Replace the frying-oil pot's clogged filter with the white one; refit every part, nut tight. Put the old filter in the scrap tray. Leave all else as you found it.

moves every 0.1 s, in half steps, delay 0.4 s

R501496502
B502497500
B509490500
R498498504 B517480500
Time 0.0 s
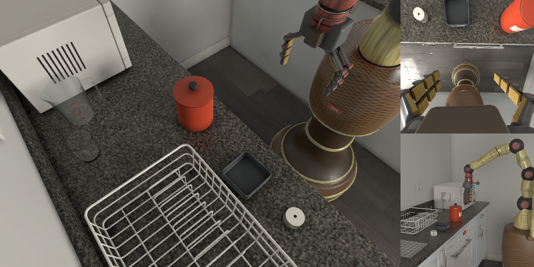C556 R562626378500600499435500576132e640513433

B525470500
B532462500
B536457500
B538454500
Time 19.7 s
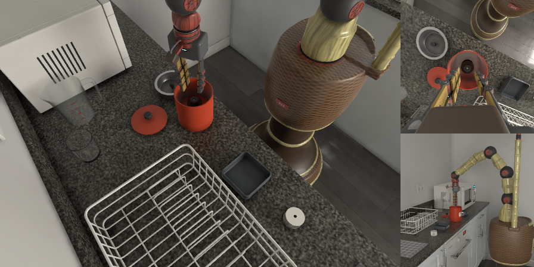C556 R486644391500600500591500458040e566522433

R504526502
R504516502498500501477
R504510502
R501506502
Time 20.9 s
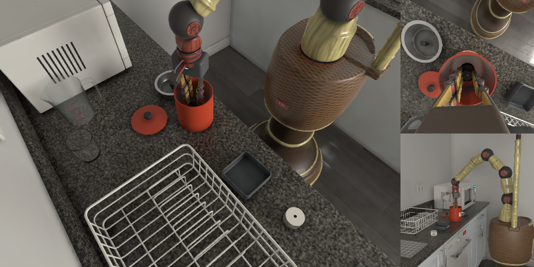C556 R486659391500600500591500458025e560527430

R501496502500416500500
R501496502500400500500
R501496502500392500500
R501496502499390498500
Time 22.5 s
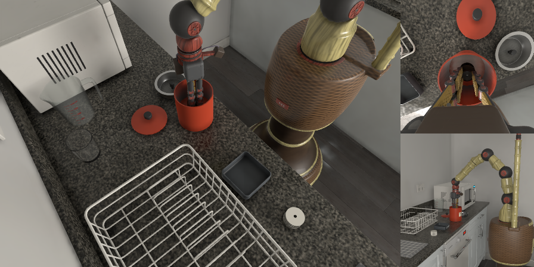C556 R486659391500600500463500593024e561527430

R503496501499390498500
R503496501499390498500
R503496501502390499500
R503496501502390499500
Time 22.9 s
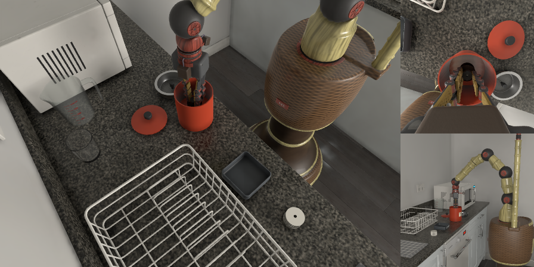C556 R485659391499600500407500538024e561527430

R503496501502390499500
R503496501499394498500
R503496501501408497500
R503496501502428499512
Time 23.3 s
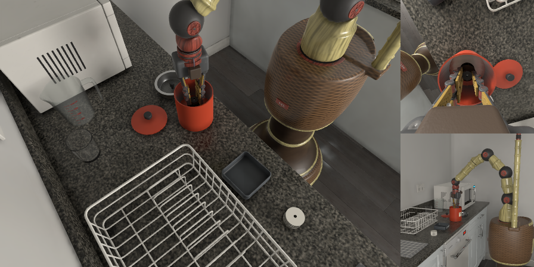C556 R485659391499600500409499459024e561527430

R504496502500460500500
R504496502500486500500
hold
hold
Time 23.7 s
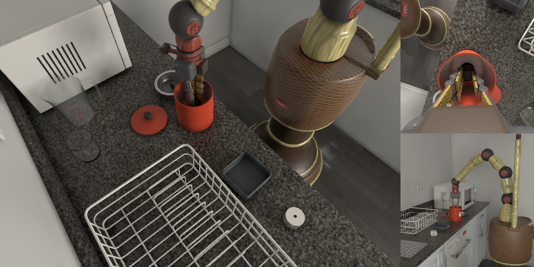C556 R485659391500600500462500408024e561527430

hold
hold
hold
R501496502500528500500
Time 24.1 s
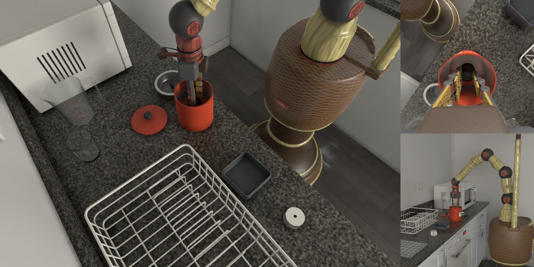C556 R486659391500600500479500402032e561527430

R501496502500558500500
R501496502501584502500
R501498502501600502500
R503498501500606500500
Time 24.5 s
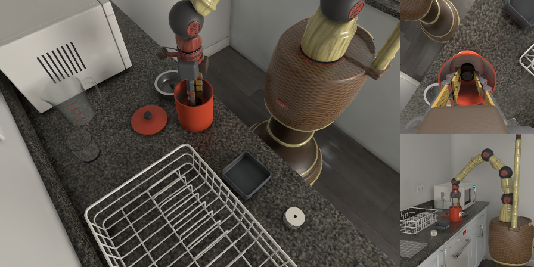C556 R486659391500600500479500402036e561527430

R503498501500608500500
R501496502500610500500
R501496502501610502500
R501496502501610502500
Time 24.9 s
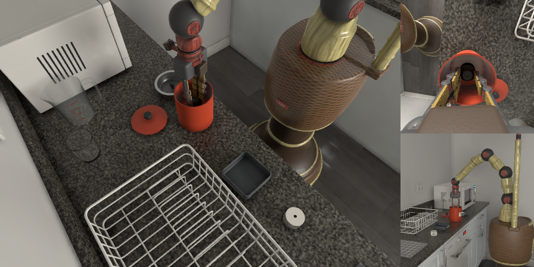C556 R486659391500600500430500429036e561527430

R503498501500610500500
R500498500500610500500
R501496502500610500500
R501496502501608502500
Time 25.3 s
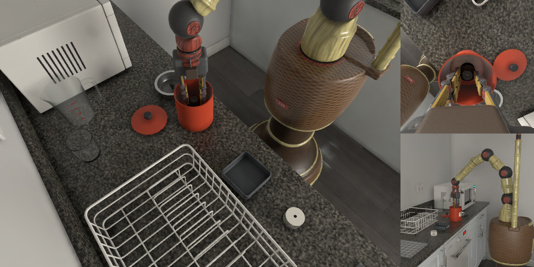C556 R486659391500600500400500501036e561527430

R501496502501608502500
R501498502500610500500
R501498502498610501500
R501498502501610502500
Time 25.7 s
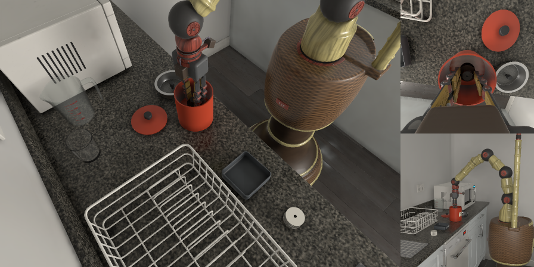C556 R485659391500600500432500573036e561527430

R503496501501610502500
R503496501500610500500
R501496502498608501500
R501496502498608501500
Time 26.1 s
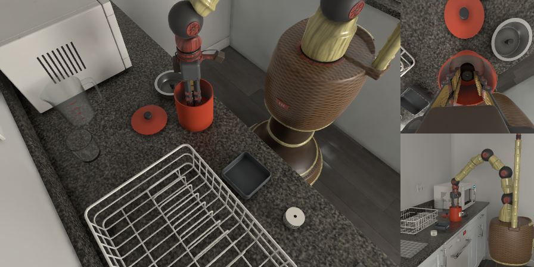C556 R485659391500600500506500600036e561527430

R501496502500610500500
R501496502500610500500
R501498502501606502481
R503498501501592502500
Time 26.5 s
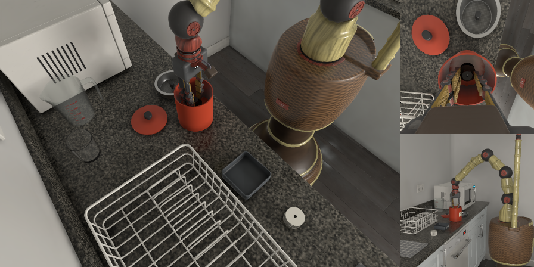C556 R485659391500600500576500565036e561527430

R503498501500572500500
R501496502500540500500
R501496502500514500500
Re491494494
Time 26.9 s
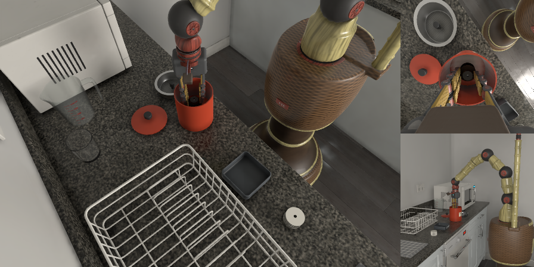C556 R485659391500600500600500491036e561527430

hold
hold
hold
R501496502500472500500
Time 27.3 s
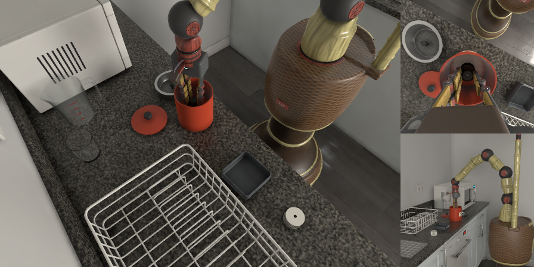C556 R485659391500600500591500458027e561527430

R501496502500442500490
R501496502500418500500
R501496502500402500500
R501496502500392500500
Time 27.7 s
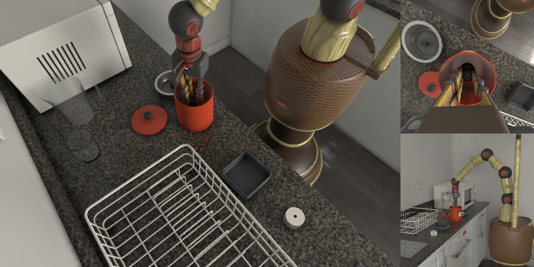C556 R486659391500600500591500458024e560527429

R501496502499390498500
R501496502499390498500
R501496502499390498500
R501496502499390498500
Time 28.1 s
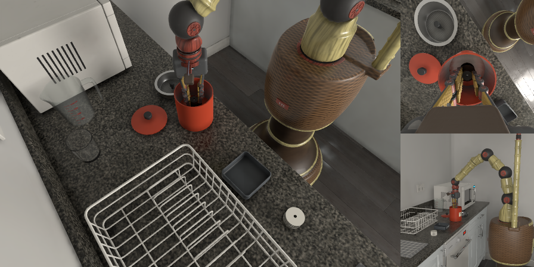C556 R486659391500600500599500512024e560527429

R500496500500390500500
R500496500500390500500
R500496500500390500500
R500496500500392500500
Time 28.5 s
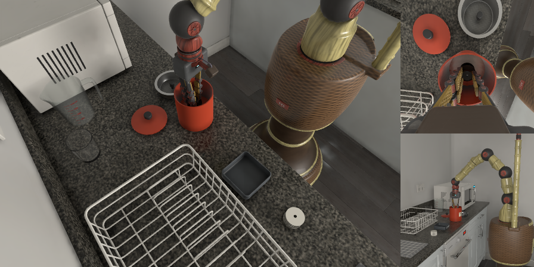C556 R486659391500600500559500580024e561526429

R500496500500392500500
R500496500500390500500
R500496500500390500500
R501496502500390500500
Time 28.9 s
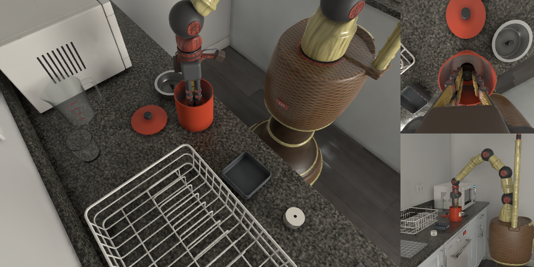C556 R486659391500600500483500599024e560527430

R501496502500390500500
R501496502500390500500
R501496502499390498500
R501496502499390498500
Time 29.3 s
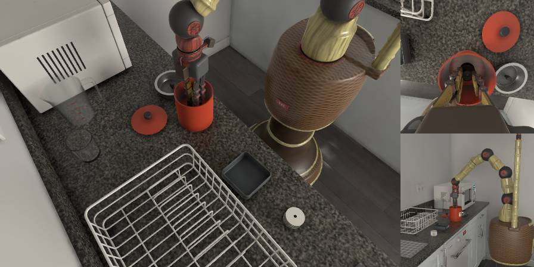C556 R485659391500600500417500556024e560527429

R501496502502390499500
R501496502502390499500
R501496502499394498500
R501496502499408498500
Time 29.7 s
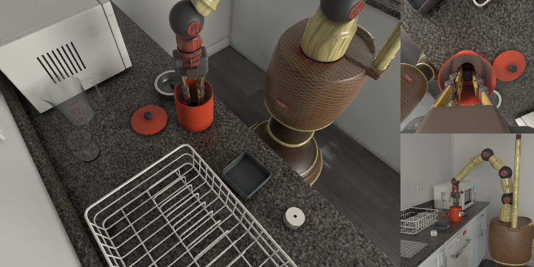C556 R485659391499600500402499479024e561526430

R501496502500428500512
R501496502500460500500
R501496502500486500500
hold
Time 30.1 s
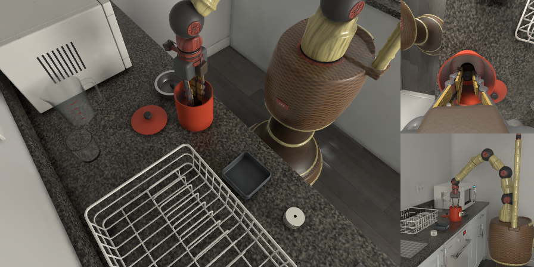C556 R485659391500600500447500415024e561527430

hold
hold
hold
hold
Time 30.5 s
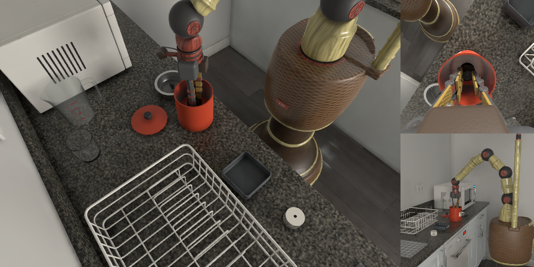C556 R486659391500600500479500402024e561527430

hold
hold
R501498502500528500500
R501498502500558500500
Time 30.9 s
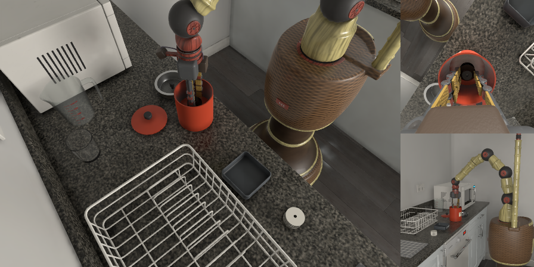C556 R485658391500600500479500402036e561526430

R503498501500582500500
R503496501500598500500
R501496502501608502500
R501496502501610502500
R503498501500610500500
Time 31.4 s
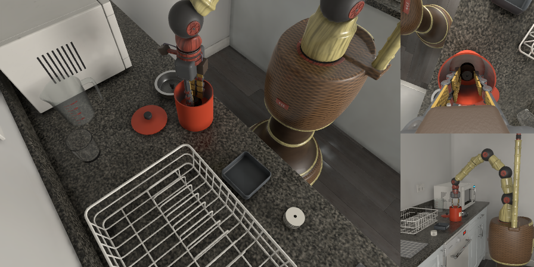C556 R485659391500600500452500412036e561527430

R501498502500610500500
R501498502500610500500
R501496502500608500500
R501496502501608502500
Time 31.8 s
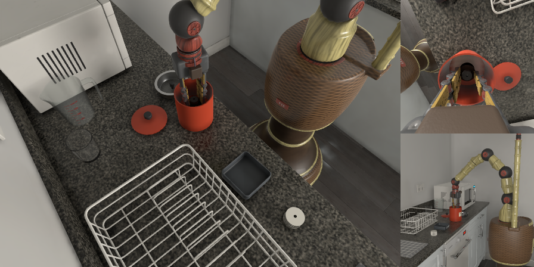C556 R485659391500600500404500471036e561527430

R501496502501610502500
R503498501500610500500
R503498501500610500500
R501496502501610502500
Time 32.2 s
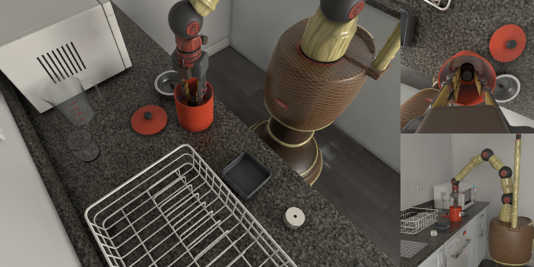C556 R485659391500600500413500549036e560527430

R501496502501610502500
R501496502498608501500
R504498502498608501500
R502496503501610502500
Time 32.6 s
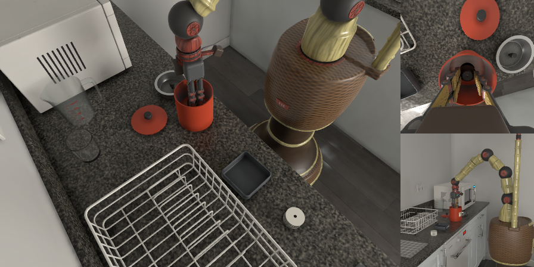C556 R485659391500600500476500597036e560527429

R501496502501610502500
R502496499500610500500
R503498501500610500500
R501498502501608502500
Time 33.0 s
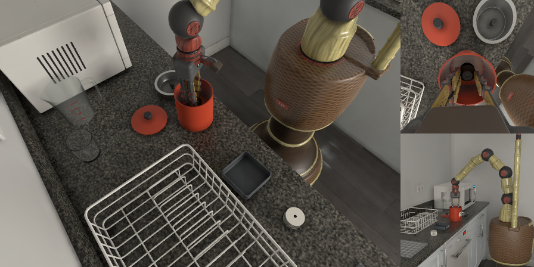C556 R486659391500600500553500585036e561527430

R501498502501606502481
R503496501498592501500
R501496502498572501500
R501496502500540500500
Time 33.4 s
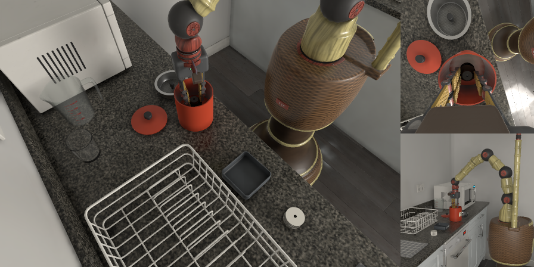C556 R485659391500600500598500520036e560527429

R501496502500514500500
hold
hold
hold
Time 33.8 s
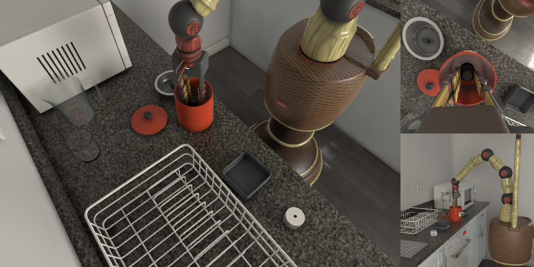C556 R485659391500600500592500460036e561527430

hold
R501496502500472500500
R501496502500442500490
R501496502500418500500
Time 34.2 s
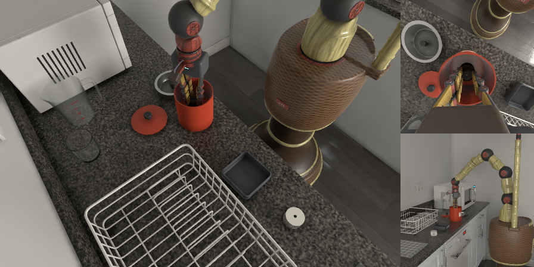C556 R486659391500600500591500458025e561527430

R501496502500402500500
R501496502500392500500
R499496503500390500500
R499496503499390498500
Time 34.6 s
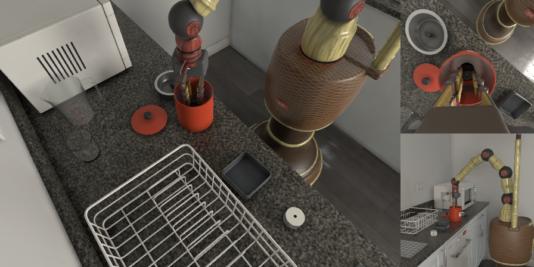C556 R486659391500600500599500485024e561527430

R501496502499390498500
R500496500499390498500
R500496500500390500500
R500496500500390500500
